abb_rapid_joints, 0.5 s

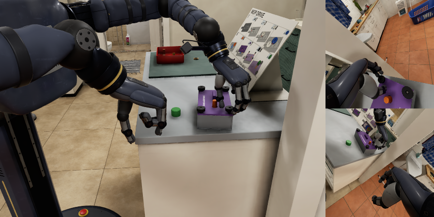R joints 100 54 -96 127 77 -56 32, 451 -107 1006, 0 0 -100, 69 72 0, 27, tips 15 17 124, 15 75 125, 6 43 74, -10 41 66, -21 39 59. L joints 97 50 -104 104 72 -49 34, 581 169 952, 0 0 -100, -88 47 0, 32, tips 15 -23 124, 24 -70 125, 6 -70 125, -10 -40 64, -21 -39 58. Torso joints 672. Base. Camera 656 -509 1286, -34 83 -45, 93 36 -4
T_ROB_R: MoveAbsJ [100.2,54.3,-95.9,126.9,77.4,-55.8,32.1], vmax, fine, tool0;
T_ROB_R: g_MoveTo 26.8;
T_ROB_R: Set_thumb [15.3,17.5,124.4];
T_ROB_R: Set_index [15.2,75.4,125.2];
T_ROB_R: Set_middle [6.5,43.1,73.7];
T_ROB_R: Set_ring [-9.8,40.6,65.6];
T_ROB_R: Set_little [-21.5,39.3,59.5];
T_ROB_L: MoveAbsJ [96.9,49.7,-103.6,103.6,72.3,-48.7,34.3], vmax, fine, tool0;
T_ROB_L: g_MoveTo 32.1;
T_ROB_L: Set_thumb [15.3,-22.8,124.0];
T_ROB_L: Set_index [24.1,-70.2,125.4];
T_ROB_L: Set_middle [5.9,-69.7,125.2];
T_ROB_L: Set_ring [-9.8,-40.5,63.6];
T_ROB_L: Set_little [-21.5,-39.2,57.9];
Set_torso [672.0];
Set_base [0.0,0.0,0.0];

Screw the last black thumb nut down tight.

T_ROB_R: MoveAbsJ [100.1,54.3,-96.0,126.9,77.2,-55.6,32.1], vmax, fine, tool0;
T_ROB_R: g_MoveTo 26.6;
T_ROB_R: Set_thumb [15.2,17.6,124.4];
T_ROB_R: Set_index [15.2,75.2,125.2];
T_ROB_R: Set_middle [6.5,43.4,73.5];
T_ROB_R: Set_little [-21.1,38.5,58.9];
T_ROB_L: MoveAbsJ [96.1,36.6,-102.5,104.2,55.7,-84.8,99.6], vmax, fine, tool0;
T_ROB_L: g_MoveTo 32.4;
T_ROB_L: Set_thumb [15.5,-22.8,124.4];
T_ROB_L: Set_index [24.2,-69.9,125.5];
T_ROB_L: Set_middle [5.9,-69.5,125.2];
T_ROB_L: Set_ring [-9.8,-40.5,65.6];
T_ROB_L: Set_little [-20.8,-39.3,59.6];
Set_torso [673.5];
Set_base [-0.1,-0.1,0.0];
